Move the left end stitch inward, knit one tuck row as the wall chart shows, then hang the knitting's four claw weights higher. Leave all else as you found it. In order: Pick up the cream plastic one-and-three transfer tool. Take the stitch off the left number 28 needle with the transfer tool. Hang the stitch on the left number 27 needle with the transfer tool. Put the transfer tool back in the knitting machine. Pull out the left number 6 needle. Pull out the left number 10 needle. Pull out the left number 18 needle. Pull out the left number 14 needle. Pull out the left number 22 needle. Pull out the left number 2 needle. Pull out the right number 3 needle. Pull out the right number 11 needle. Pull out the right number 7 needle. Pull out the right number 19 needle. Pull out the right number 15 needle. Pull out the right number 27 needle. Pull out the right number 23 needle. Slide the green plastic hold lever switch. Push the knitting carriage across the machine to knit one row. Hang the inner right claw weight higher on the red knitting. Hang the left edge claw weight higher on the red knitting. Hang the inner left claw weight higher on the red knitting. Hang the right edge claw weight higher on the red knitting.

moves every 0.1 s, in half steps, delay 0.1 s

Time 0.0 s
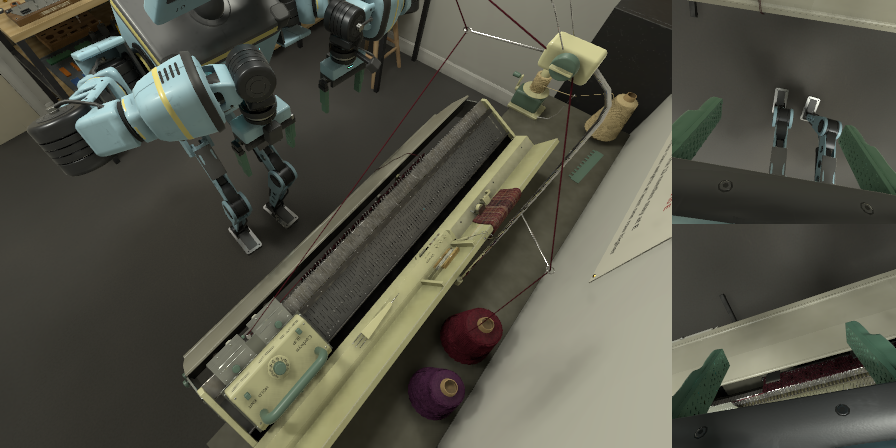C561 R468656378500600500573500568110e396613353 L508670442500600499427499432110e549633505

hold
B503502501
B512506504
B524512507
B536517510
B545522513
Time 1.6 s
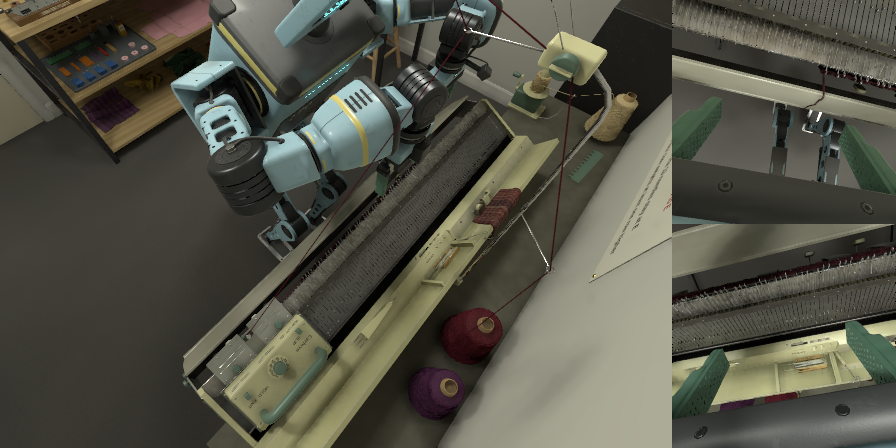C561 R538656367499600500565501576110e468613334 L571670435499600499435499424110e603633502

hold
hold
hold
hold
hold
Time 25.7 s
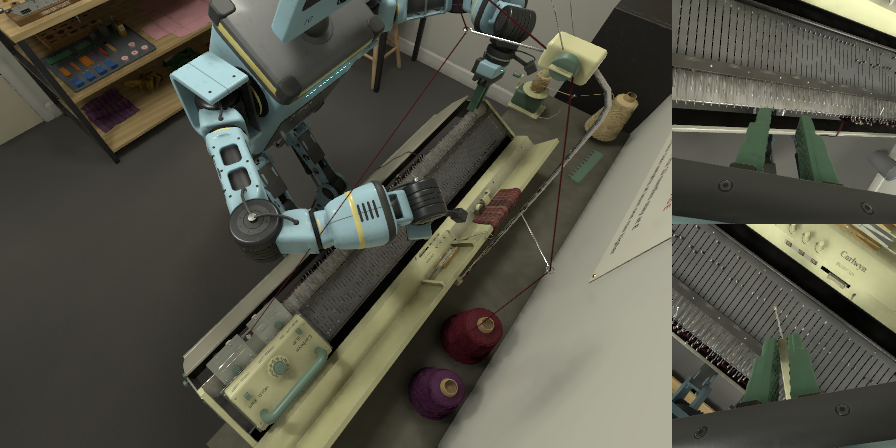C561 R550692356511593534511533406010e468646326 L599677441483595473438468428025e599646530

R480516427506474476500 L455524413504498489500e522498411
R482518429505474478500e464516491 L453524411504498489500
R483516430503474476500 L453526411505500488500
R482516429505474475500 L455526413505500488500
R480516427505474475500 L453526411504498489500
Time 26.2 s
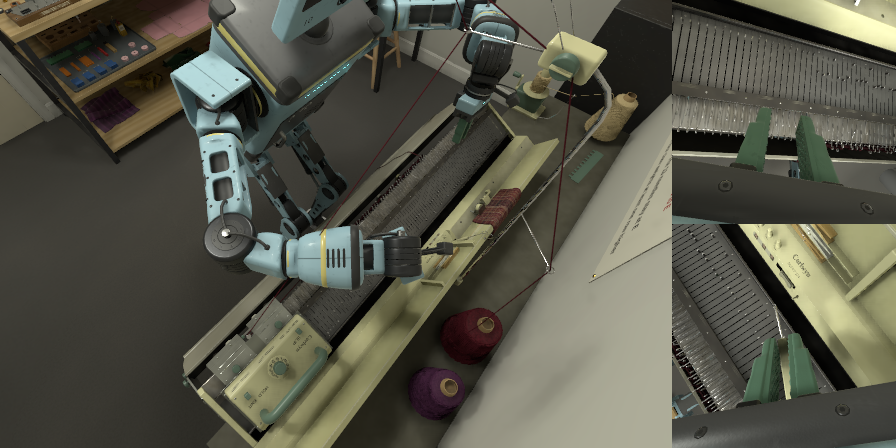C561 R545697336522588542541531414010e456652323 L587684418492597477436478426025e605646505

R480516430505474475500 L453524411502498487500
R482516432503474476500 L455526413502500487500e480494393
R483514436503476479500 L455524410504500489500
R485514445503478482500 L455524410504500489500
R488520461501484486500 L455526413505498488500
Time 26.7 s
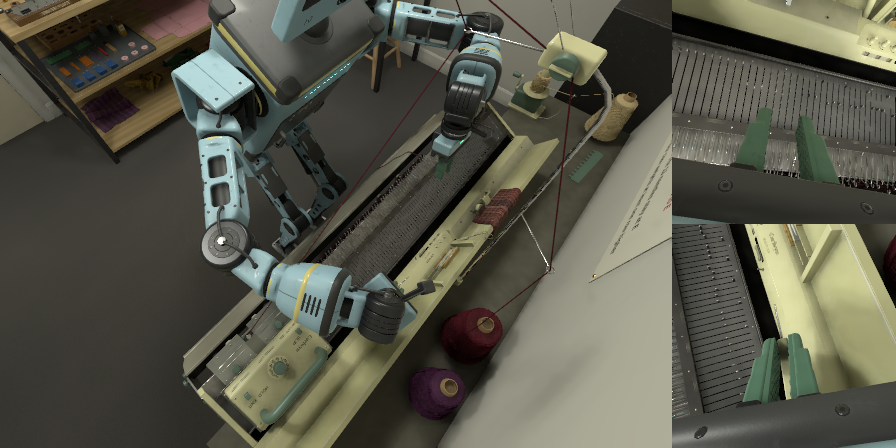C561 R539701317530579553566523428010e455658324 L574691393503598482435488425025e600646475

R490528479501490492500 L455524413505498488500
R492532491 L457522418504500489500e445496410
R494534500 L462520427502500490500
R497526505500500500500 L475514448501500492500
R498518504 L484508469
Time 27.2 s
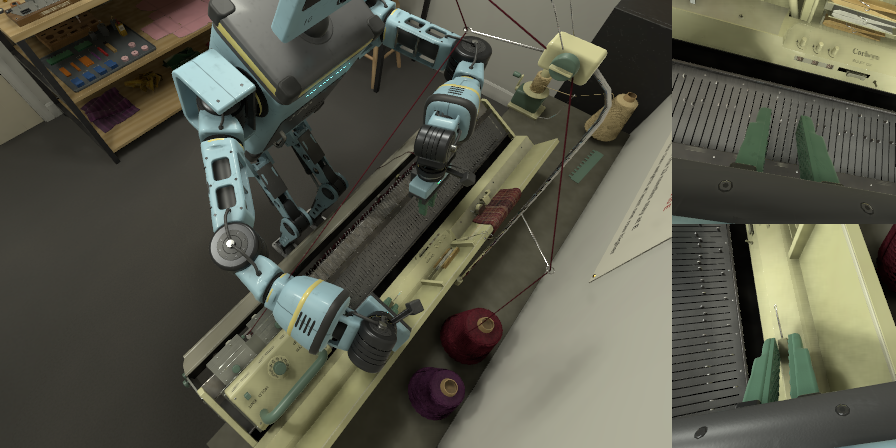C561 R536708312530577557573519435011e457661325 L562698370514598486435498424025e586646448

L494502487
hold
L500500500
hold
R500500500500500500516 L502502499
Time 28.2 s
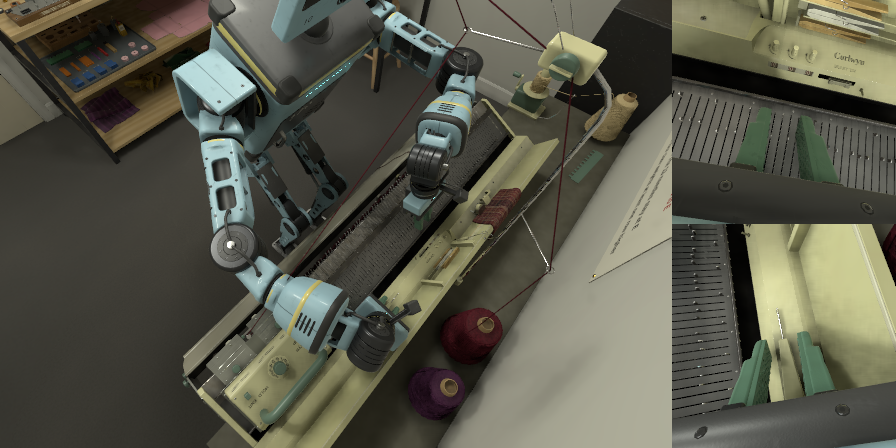C561 R536711312530577557573519435026e456662325 L561705365515598486434499425025e582649444

R503474497 L492522506
R507462499500504500500 L482502516
R510460502498508501500 L474488522e507486505
R511472509498514504500 L468476527
R510490518498520507500 L463472531
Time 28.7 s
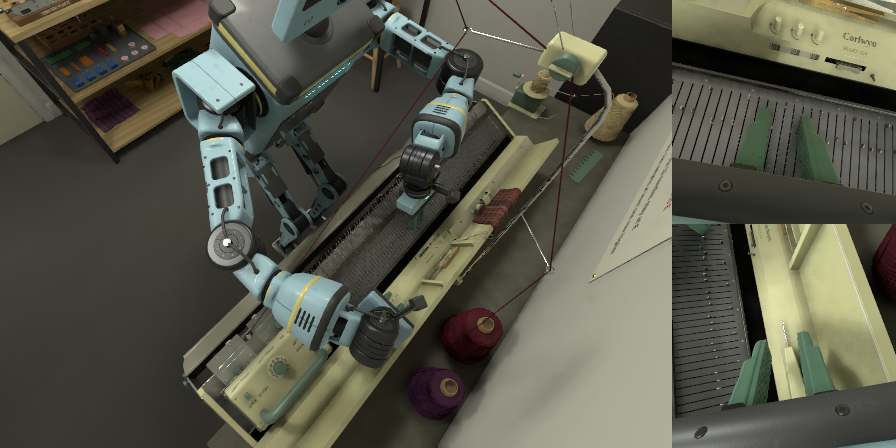C561 R538703312532577555570519432026e456659324 L557707368515598485434499425025e583651445

R511500525495528510500 L468476527
R513504528495534512500 L477484519
R515504530496536511500 L494488505
R516502531496536511500 L508488494
R514500532495534512500e485482497 L519490494
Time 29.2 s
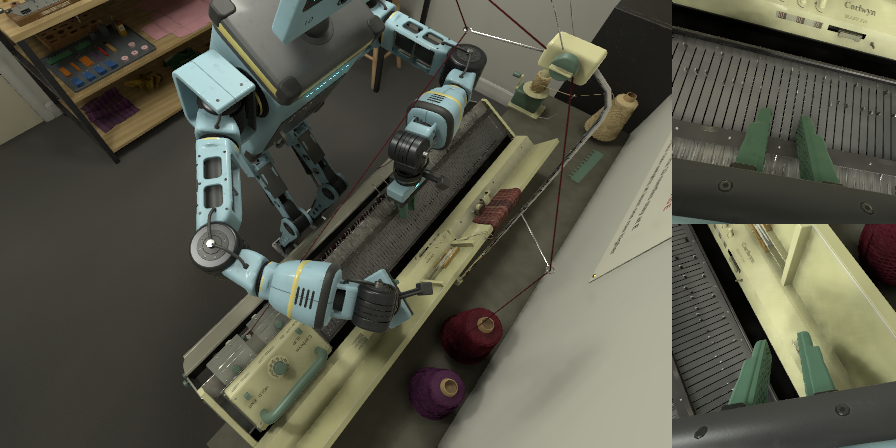C561 R542703319538583541545522414026e449658323 L552702372515598485434499425025e584649446

R513502531495534512500 L531500500
R515504530495536512500 L547512510
R513504531495536512500 L561520516
R513502531495536512500 L568522521
R513500531496536511500 L566520523
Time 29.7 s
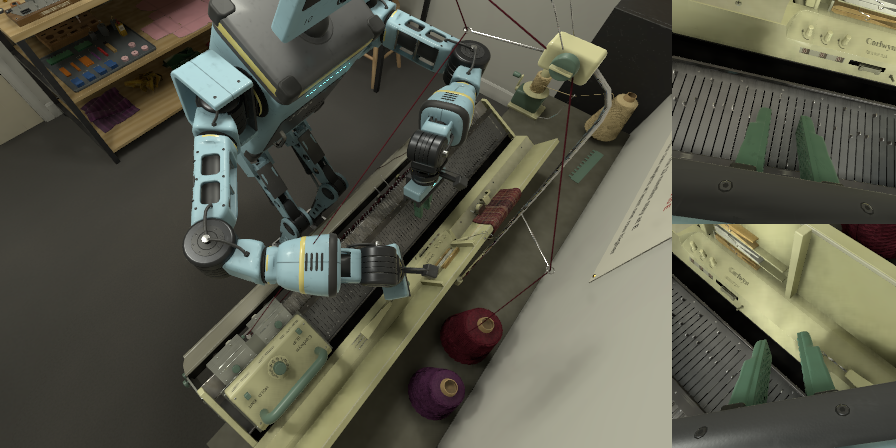C561 R545704328539589523512520403026e447654322 L564704374515598485434499425025e588649451

R513502531495536512500 L550520518
R512502529495534512500 L529518512e512502521
R510504531495536512500 L508514509
R510502531495536512500 L495508510
R510502531495536512500 L482498516
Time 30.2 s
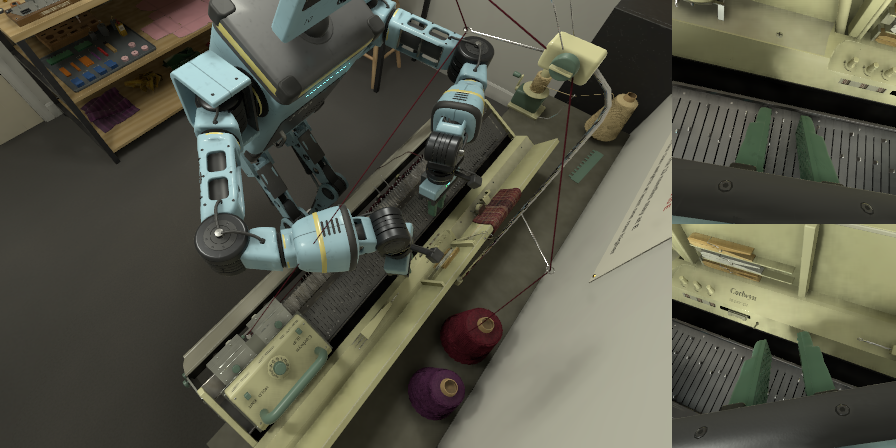C561 R549704336534594506477514404026e453651323 L572708378515598485434499425025e593651458

R510502531495536512500 L474486522
R510502533495534512500 L466476528
R509502532495534512500 L463474531
R509500529495534510500e547484515 L468478524
R509500526495530510500 L479484515
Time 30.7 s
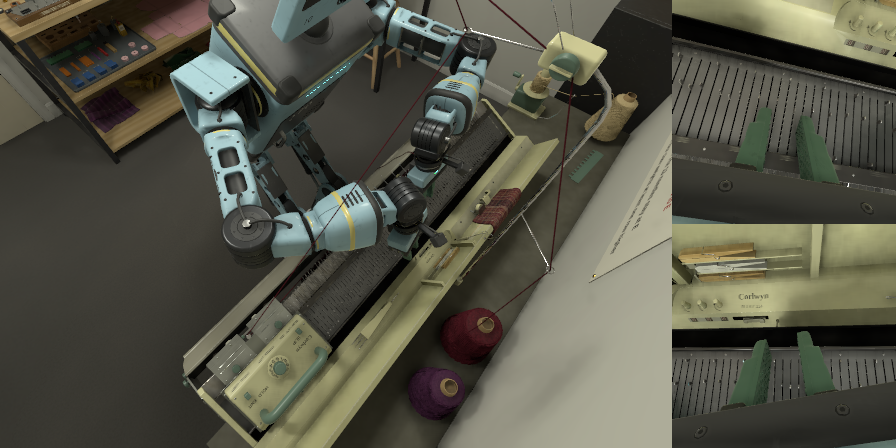C561 R552705345522597491446505416026e465648325 L565704385515598485434499425025e594650461

R506500519496522508500 L495488504
R503502513498514504500 L510488494
L523492491
R500500503 L536506493
R500500500501500502500 L551520496
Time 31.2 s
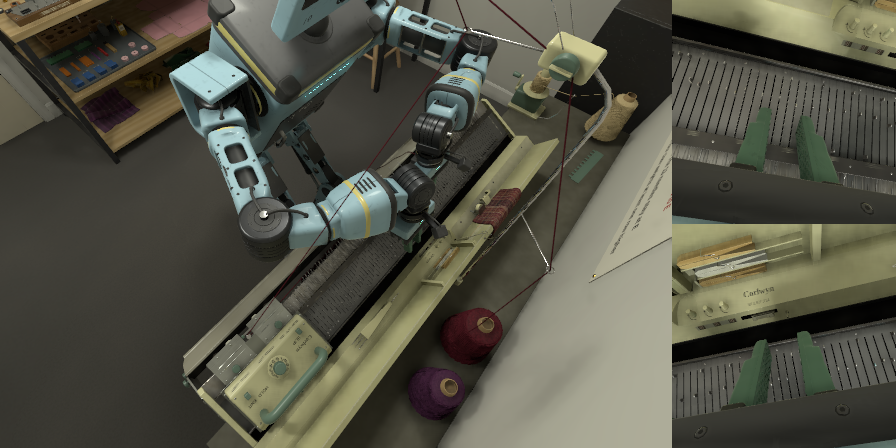C561 R553705349517598486434500425026e472646328 L566701385515598485434499425025e594648461

L561528498e511510522
L551524499e509504516
L534516500
L516506500
L506502500
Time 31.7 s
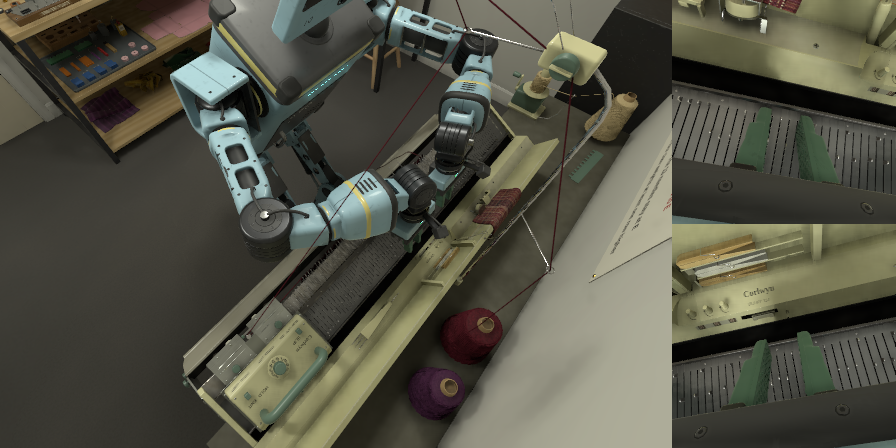C561 R553705349516598486434500425026e472647328 L579707384515598485434499425025e597650465

hold
hold
R493512504 L496508501
R484522509500500503500 L493514504
R481528511 L491510508
R482526513 L488500510
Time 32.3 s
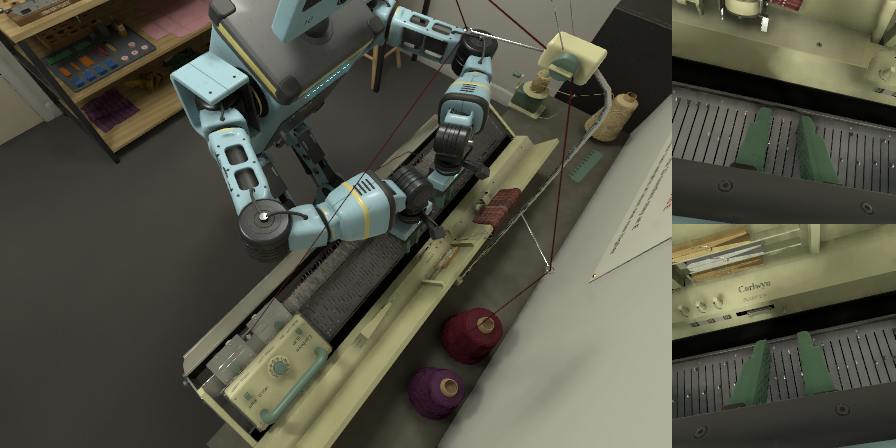C561 R551707349515598486434500425026e472648328 L578708385515598485434499425025e597651465

R479510518 L480488517
R474490522 L473480523
R468476527 L468476527
R462474532 L466476528
R466478528 L473482523
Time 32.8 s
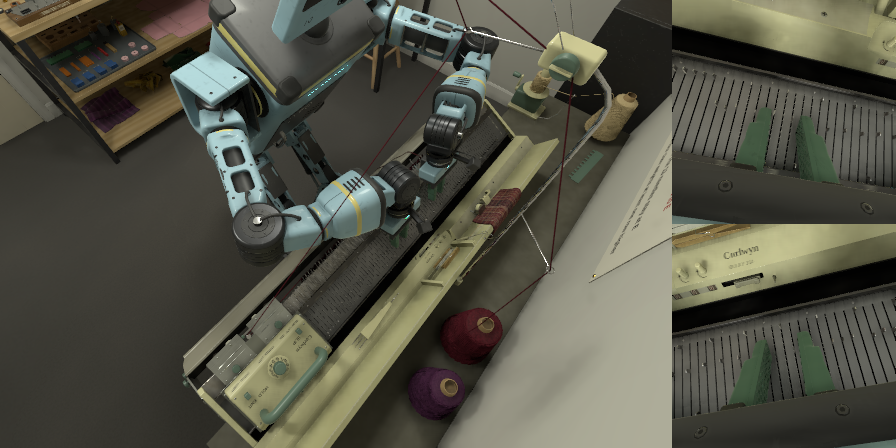C561 R545708355515598486434500425026e468648327 L572705390515598485434499425025e598650468

R476482521e493484498 L483486514
R494488505 L497488503
R505488496 L506484498
R507490484 L513480502
R505500469 L519480516
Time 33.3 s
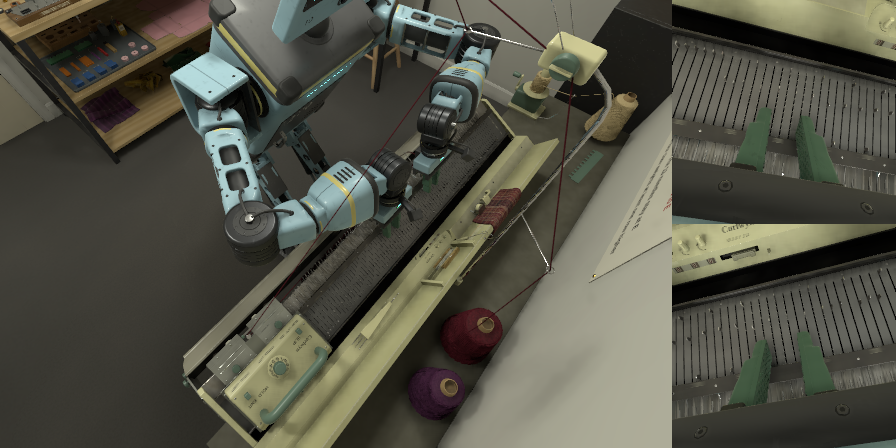C561 R540703358515598486434500425026e466645326 L570701393515598485434499425025e598648469

R501512452 L521472540e516478544
R494518440 L523462562
R489520431 L528452576501500502500
R489522431 L531450583501500502527
R490520448 L539454590501500502500
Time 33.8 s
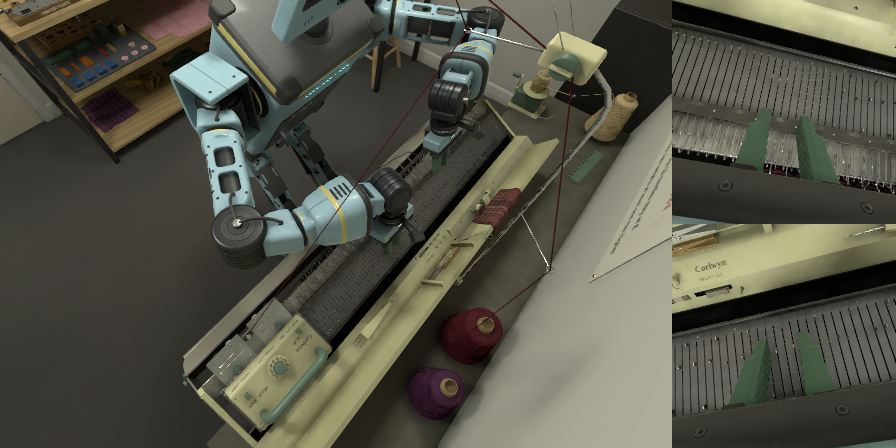C561 R540706345515598486434500425026e460647324 L576692405515598485434499425025e602643482

R491518471 L542462593504500505500e507480601
R491514492 L545470596505500506500
R488510505 L547478596505500506500
R482498516 L550486596505500506500
R474484522 L550488596507500505500
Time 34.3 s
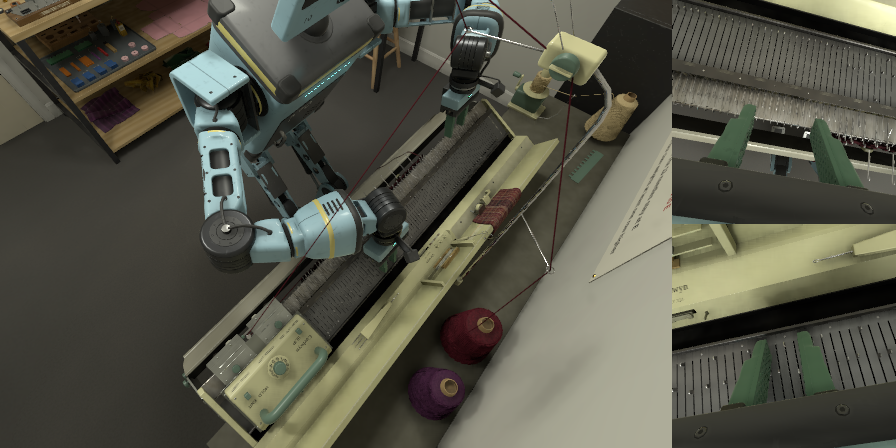C561 R537710338515598486434500425026e455649323 L587682430511599488433498425052e604640510

R466476528 L551488598508500506500
R463476531 L552488595506500508500
R469480526 L552488595505500506500
R479486518 L552488595507500505500
R493488504 L548488591507500505500
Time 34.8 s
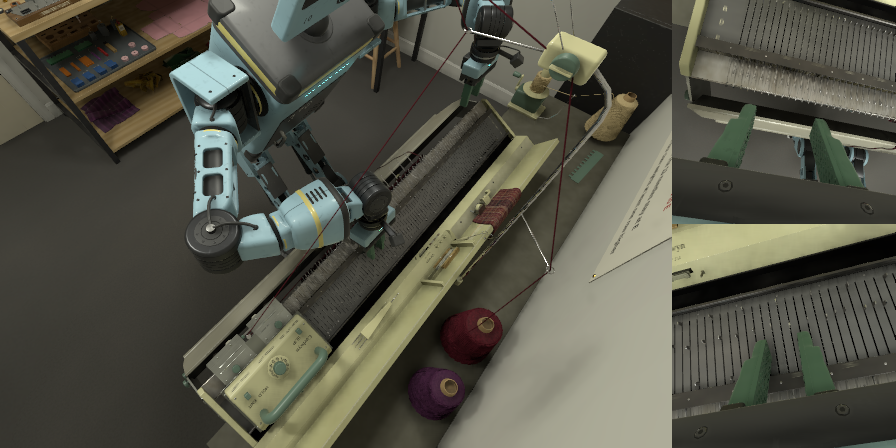C561 R529705345515598486434500425027e450647322 L602679457506600492433498426052e597642536

R503488495e506488500 L542490580505500506500
R509490482e506488500 L529492559504500505500e479500537
R507500471 L520494536e486496520
R498510452 L510496515
R492520438
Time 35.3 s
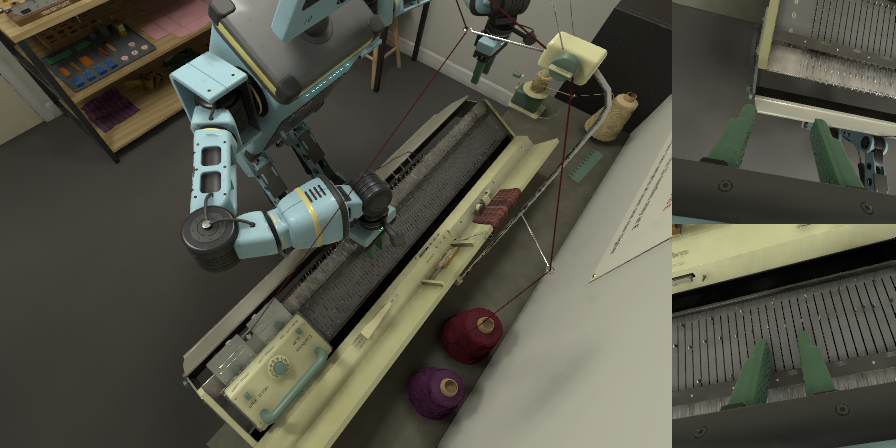C561 R529702342515598486434500425026e449645322 L612676475501600496433498426052e590642548

R490522430
R489522431
R490518448
R493516470
R492514491
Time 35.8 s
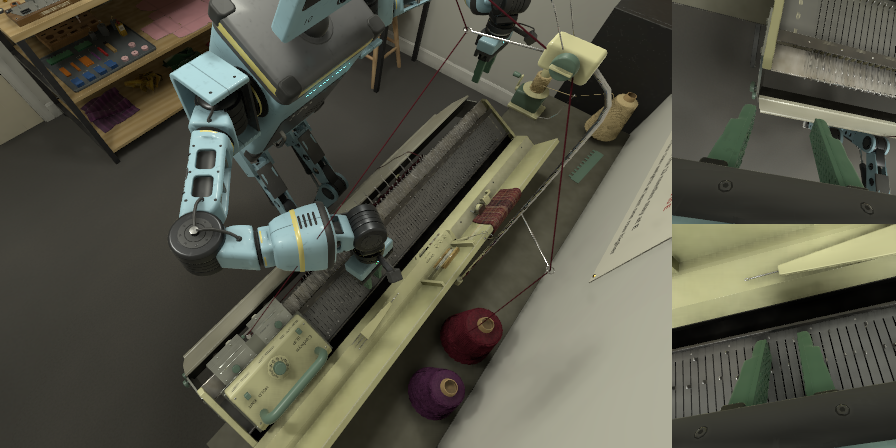C561 R526708325515598487434500425026e442648321 L612676476502600497433499426052e589642549

R488510505
R480498517
R473486523
R466476528
R463474531
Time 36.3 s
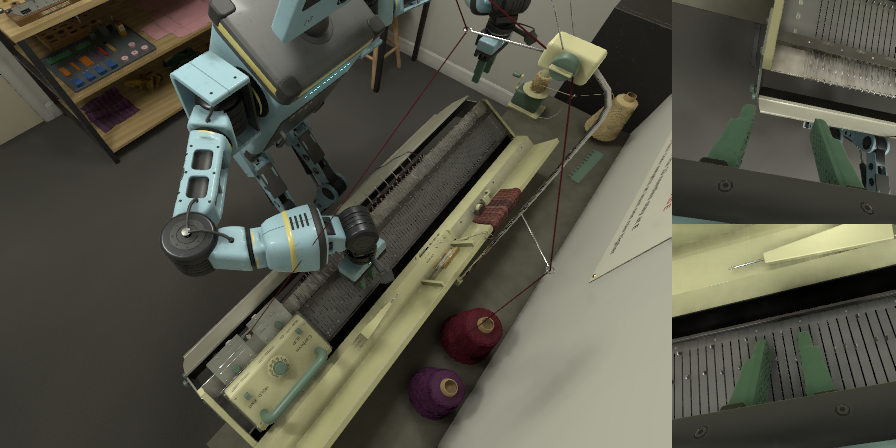C561 R522709327515598486434500425027e438648321 L612676476502600497433499426052e589642549

R469478526e474484501
R479486518
R492490506
R502490499 L500500500
R509488495
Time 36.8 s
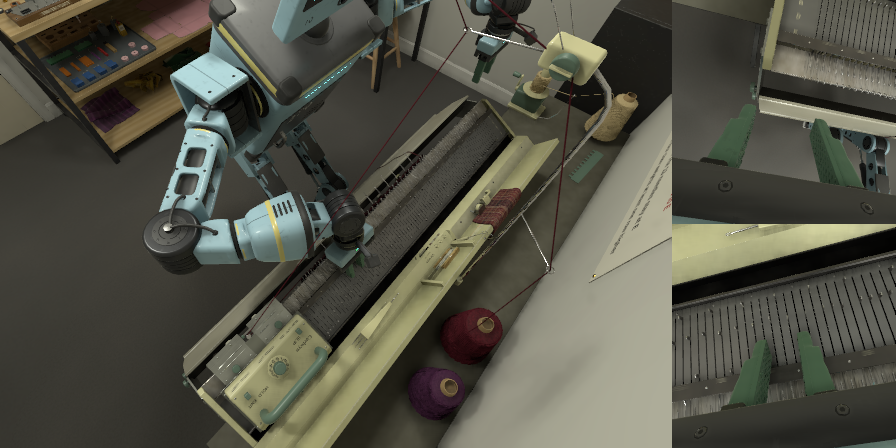C561 R516704332516598486434500425026e433646322 L612676476502600497433499426052e589642549

R512490492
R508496494
hold
hold
hold
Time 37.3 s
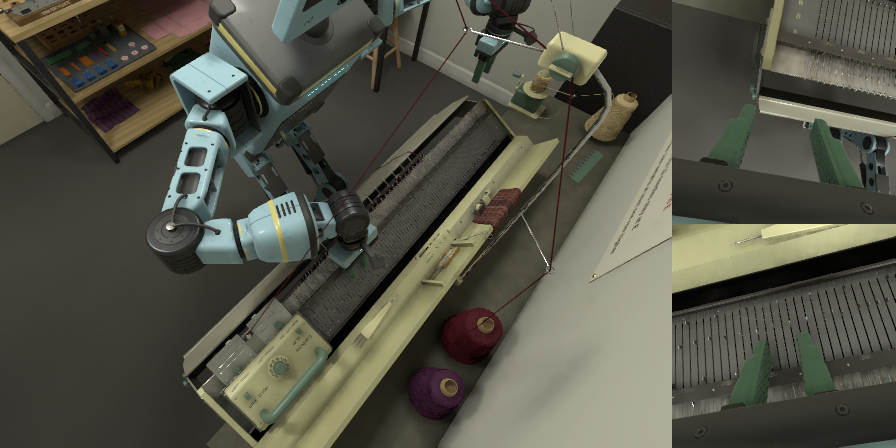C561 R518702330515598486434500425026e434645322 L612676476502600497433499426052e589642549

R498504488
R496508474
R494514453
R493518436
R490520430502500499500
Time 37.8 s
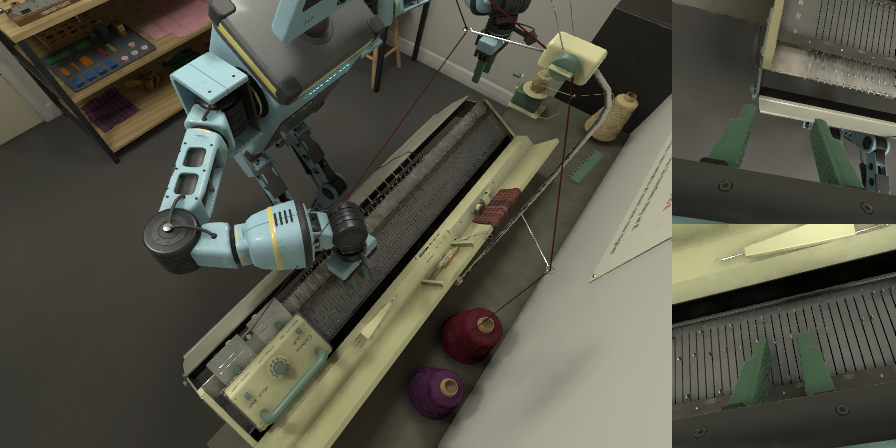C561 R517704323515598486434500425026e433646322 L612676476502600497433499426052e589642549

R488520434
R491518452
R494516474
R491514492
R487508506
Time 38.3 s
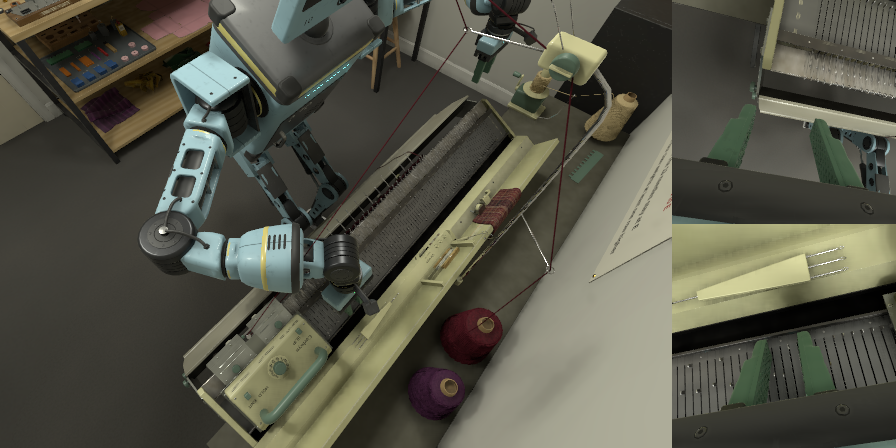C561 R514709310515598487434500425026e430648322 L612676476502600497433499426052e589642549

R480496517
R473484523
R466476528e465486506
R463476531e464484507
R469480526
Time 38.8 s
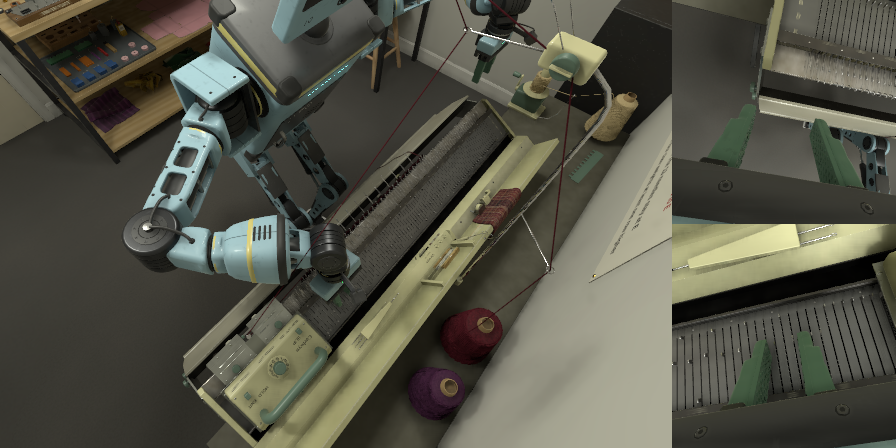C561 R507706316516598487434500425026e423647323 L612676476502600497433499426052e589643549

R480486517
R497488503
R509486489501500502474
R512478477
R507474468
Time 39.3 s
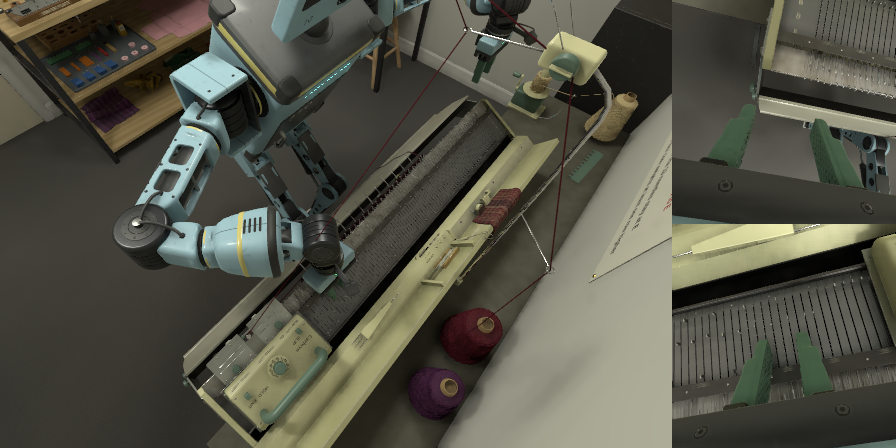C561 R505702317515598487434500425017e420646324 L612676476502600497433499426052e589642549

R496464451
R485456436
R474452425500502500500
R463454422500504500500
R448464423500506500500
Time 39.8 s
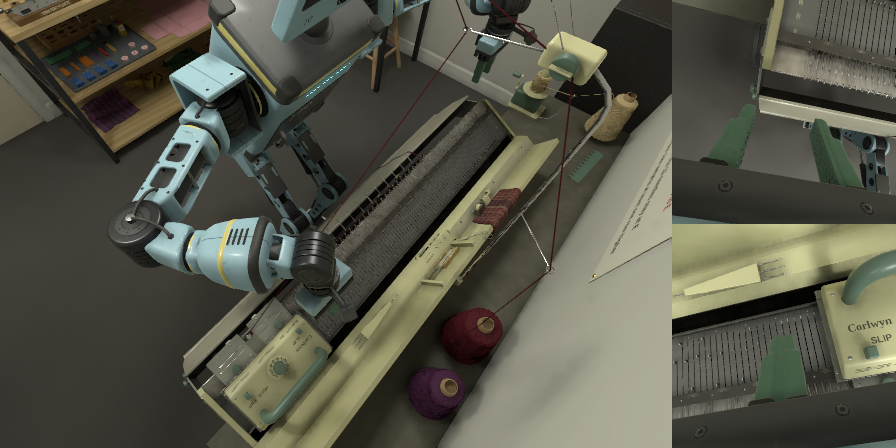C561 R502691301515598487433501426000e419643324 L612676476502600497433499426052e589642549

R434476425500510500500
R424484428497512500500
R419488429497514500500
R423492437500514500500e468496512
R431492443500512500500e474496509
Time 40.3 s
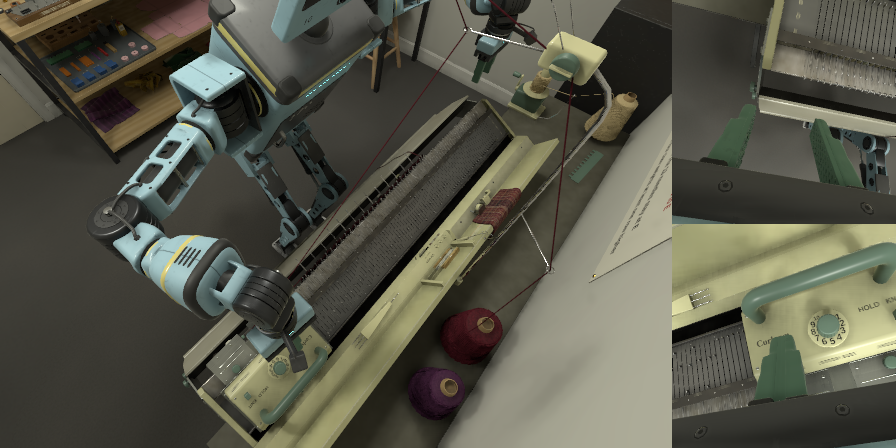C561 R482685281514598485426501433000e410643327 L612676476502600497433499426052e589642549

R451494458498508501500e483498504
R468498475498506501500e493500504
R487496488
hold
hold
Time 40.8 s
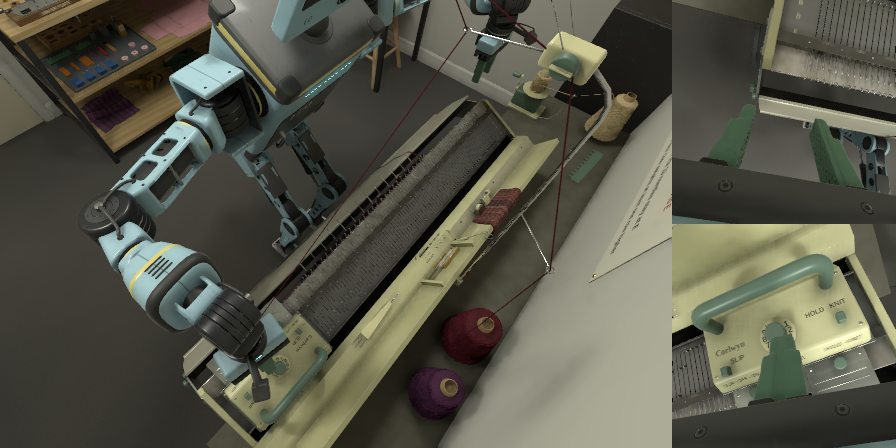C561 R472684273513598484422500438000e406642329 L612676476502600497433499426052e589642549

R500500500 E500502
E500509
E500518
E500520
hold
hold
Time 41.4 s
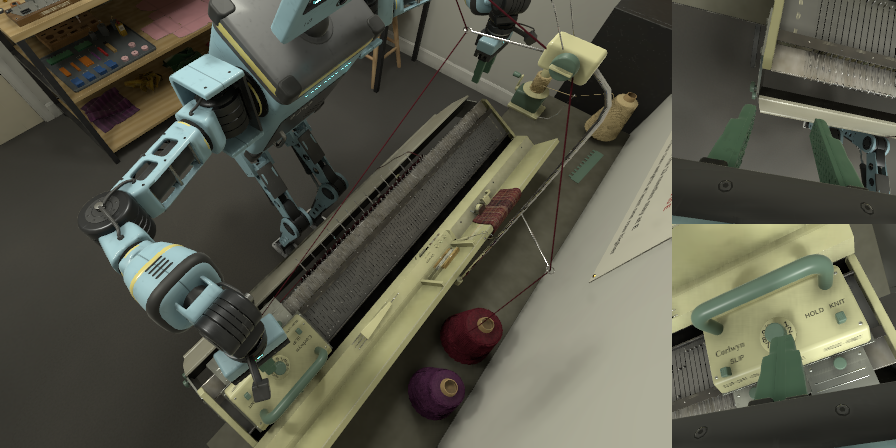C561 R472684273513598484422500438000e406642329 L612676476502600497433499426052e589642549

hold
hold
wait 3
R492504491499500498500
R483508480496500495500
R468512462491500492500
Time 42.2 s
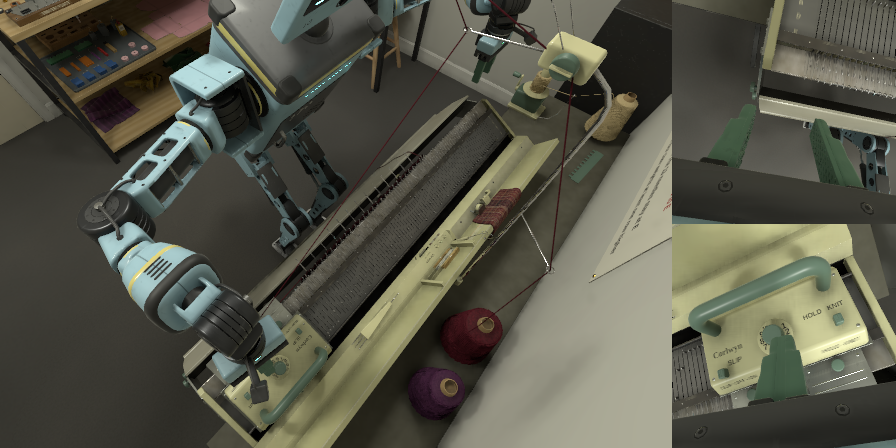C561 R471684272513598483422500438000e405643329 L612676476502600497433499426052e589642549

R456516445485502489500
R451518439484502487500
R452520444484500487500
R464520460489500491500
R475524477492500494500
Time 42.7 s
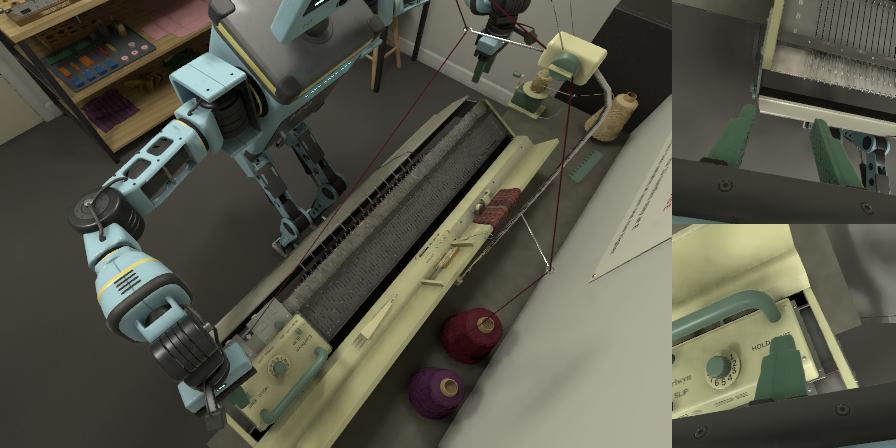C561 R459689258523593471422500438000e398645332 L612676476502600497433499426052e589642549

R484528493
R490530506
R503520516
R514508520
R519502523
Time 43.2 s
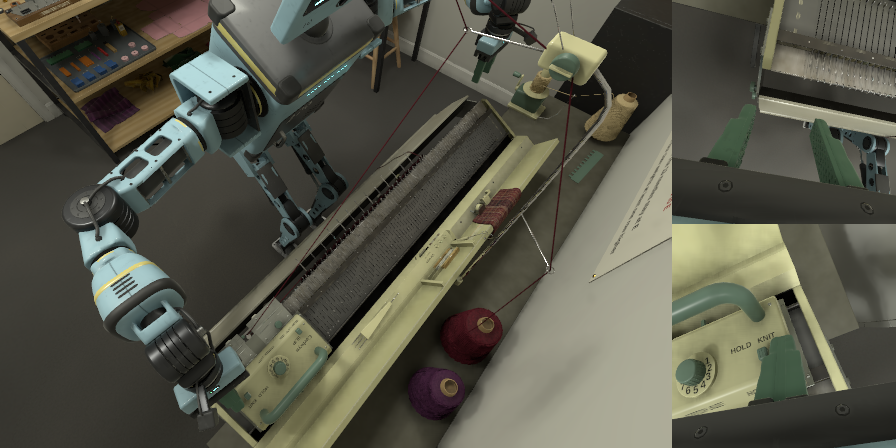C561 R457696258525592469422500438000e395646334 L612676476502600497433499426052e589642549

R521500524
R521500524
R516500518
R504500505
R495498491
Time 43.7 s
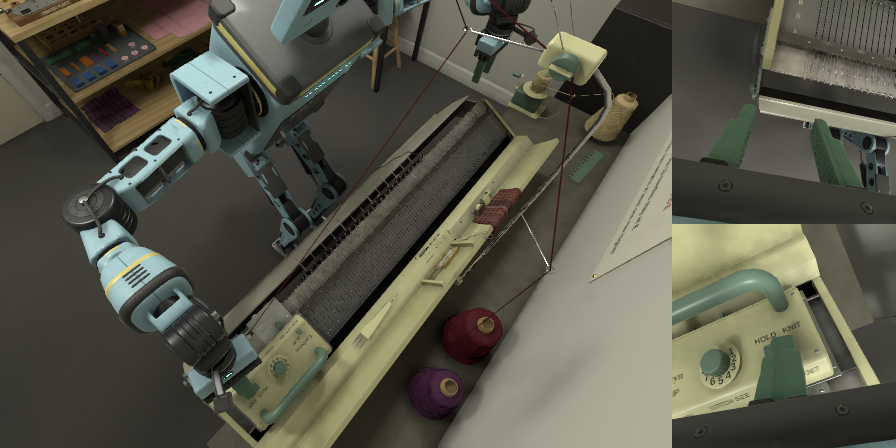C561 R462696263525592468422500438000e394646335 L612676476502600497433499426052e589642549

R485496473
R478494461
R479496466
R486496478
R494498490
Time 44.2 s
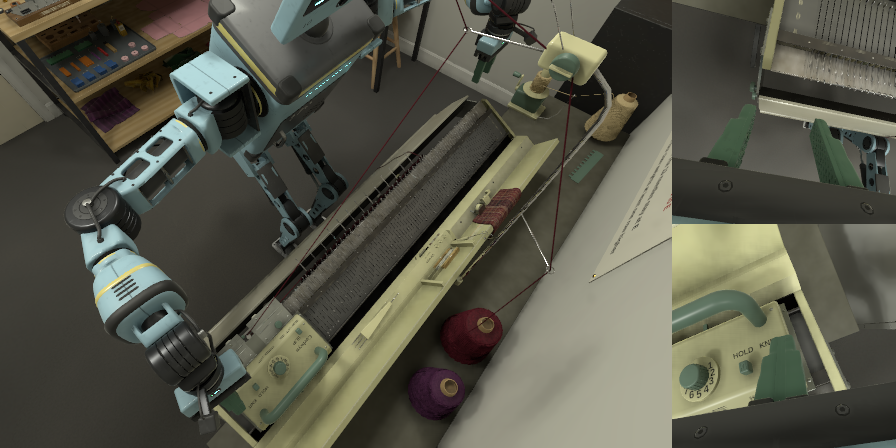C561 R457695256525592469422500438000e396646334 L612676476502600497433499426052e589642549

hold
hold
R508506491497500500500
R514514480494498500500
R524524467491496502500
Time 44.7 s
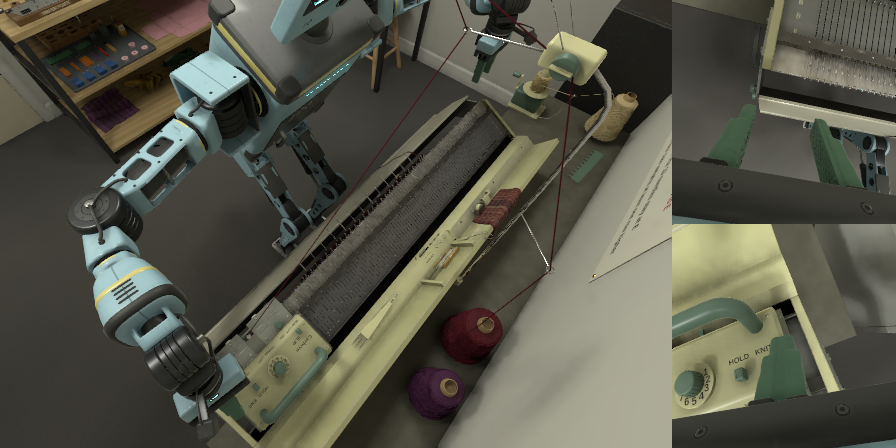C561 R458695254525591468422500437000e397646333 L612676476502600497433499426052e589642549

R532530460488494502500
R532528470490496501500e530498483
R530520485492496499500e521498490
R528508505
R528506526499498498500
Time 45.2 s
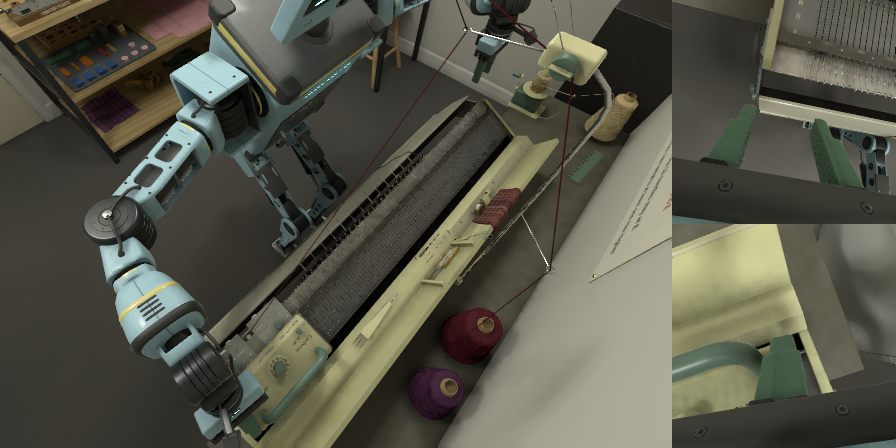C561 R466702247526589462425494434000e405647329 L612676476502600497433499426052e589642549

R533500535500496497500
R543500548503494497500
R556500563502492496500
R568500574503492495500
R573500580505490493500
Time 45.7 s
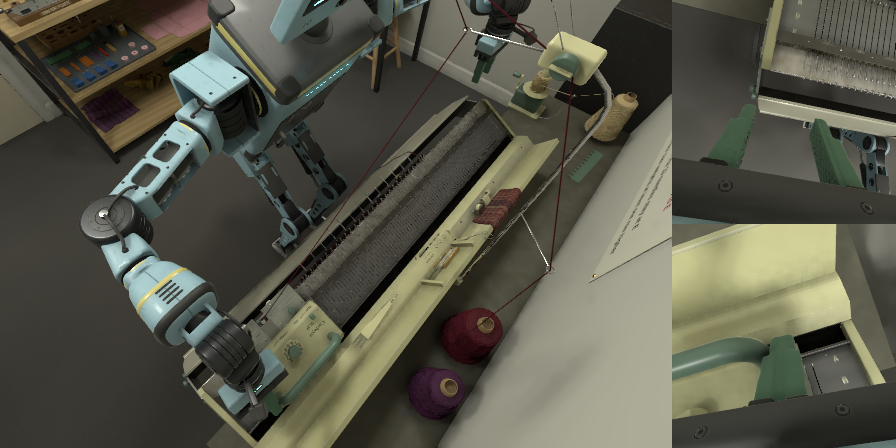C561 R476702258530588463427495431000e403647330 L612676476502600497433499426052e589642549

R575500583505490493500
R577500582502490493500
R577500582502488493500
R577500582504488492500e516496491
R577500582504490492500e527492488
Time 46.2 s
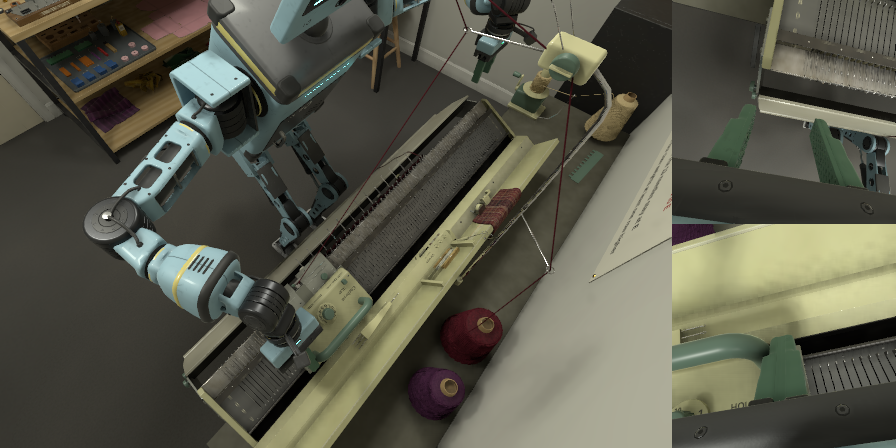C561 R494702278537587467433500425000e404648329 L612676476502600497433499426052e589642549

R578500583504488492500e529502488
R580502582504488492500e535502486
R581502583504490492500
R581502583504490492500
R581502583505488490500
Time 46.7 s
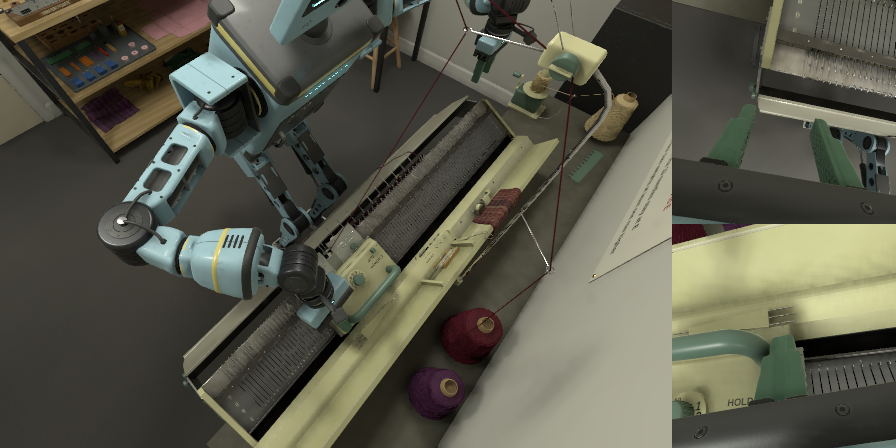C561 R512702298544585471440504420000e412647326 L612676476502600497433499426052e589643549

R581502583505488490500
R583502582504490492500
R583502582504490492500
R583502582504488492500e568506490
R580500582504490492500e569500492
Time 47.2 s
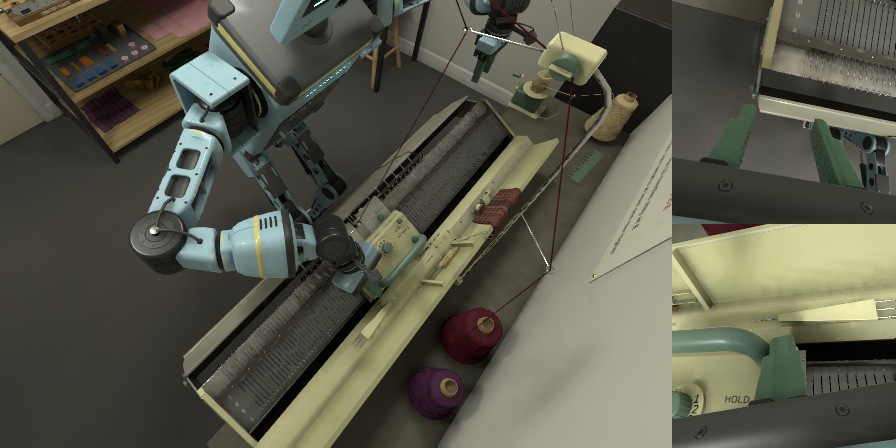C561 R531702318551583478447509415000e425649323 L612676476502600497433499426052e589643549

R580500582504490489500
R581500583504490489500
R581500583504490492500
R578500583504490492500e582508507
R578500583505490490500e580508511
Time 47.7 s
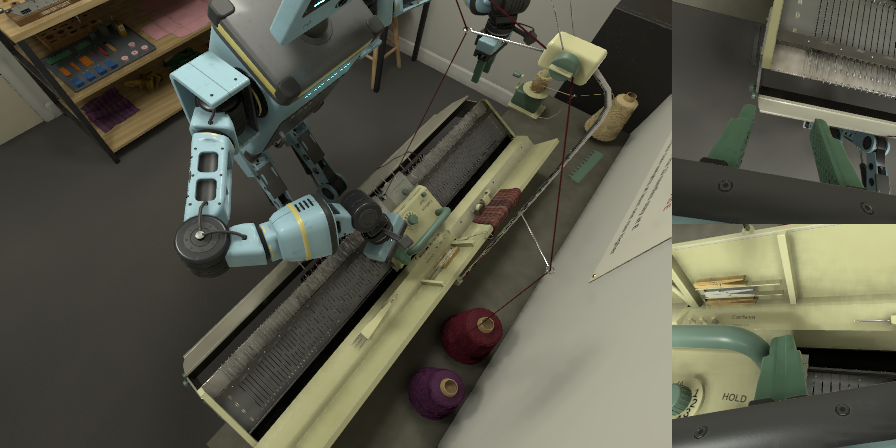C561 R550702339557581484455514412000e444651322 L612676476502600497433499426052e589643549

R578500583505490490500e581512515
R578500583504490492500e582516520
R578500583504490492500e580514524
R575498583505490490500e579512528
R575498583505490490500
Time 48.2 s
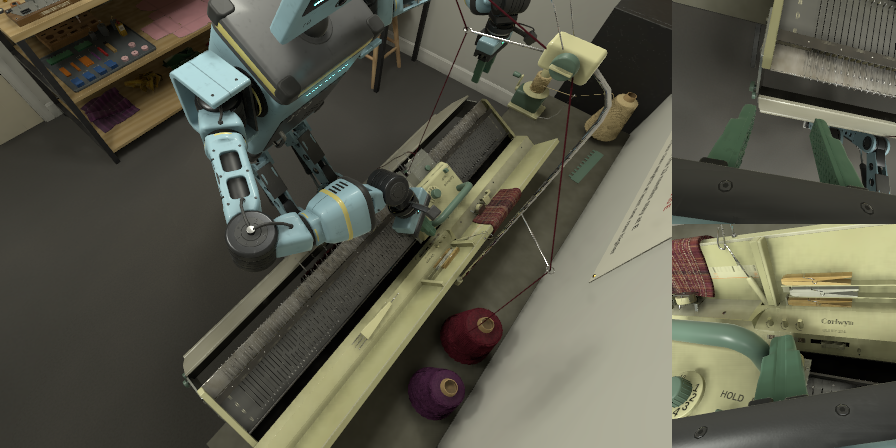C561 R568703359563577491464519409000e465653326 L612676476502600497433499426052e589642549

R577498584504490492500
R577498584504490492500
R577498584505490490500e572512544
R574498584505490490500e568508547
R574498584505490490500e568510553
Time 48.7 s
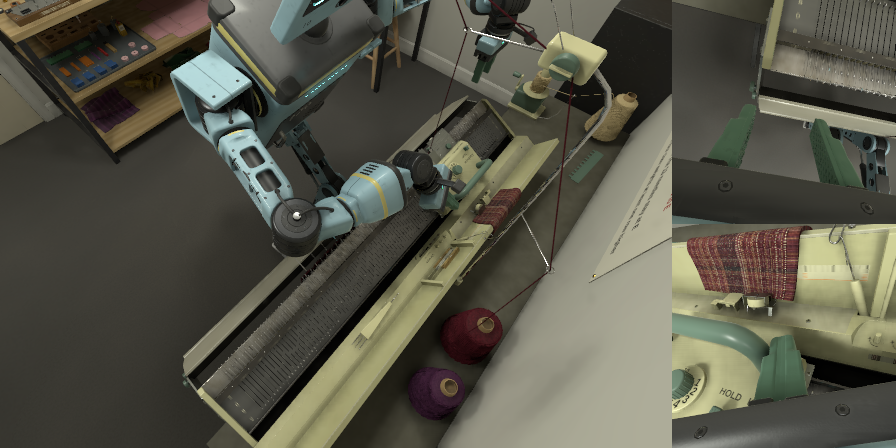C561 R587703379568573498473523407000e484657335 L612676476502600497433499426052e589642549

R573496583505490490500e566512557
R570496582504492492500e562512560
R568496581504492492500e559510563
R565496576505492493500
R554496567505492493500
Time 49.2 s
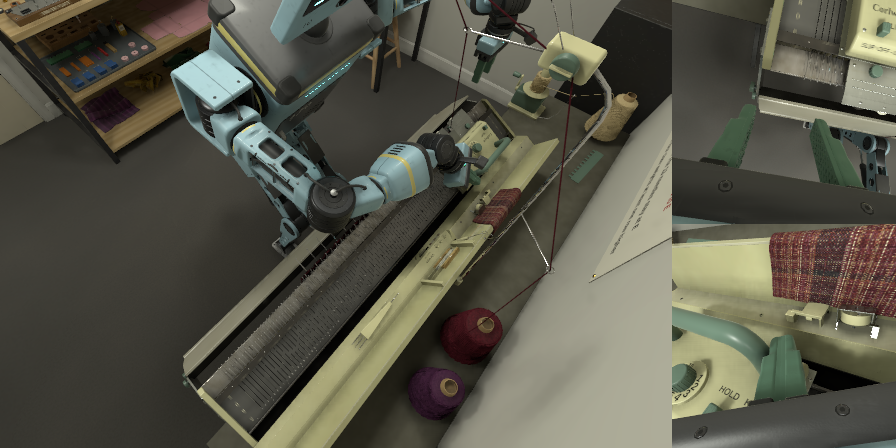C561 R605703399572569505481527406000e501659350 L612676476502600497433499426052e589642549

R544496555503494495500
R536496546502496496500
R533496543503496497500
R531496542503496497500
R527496538
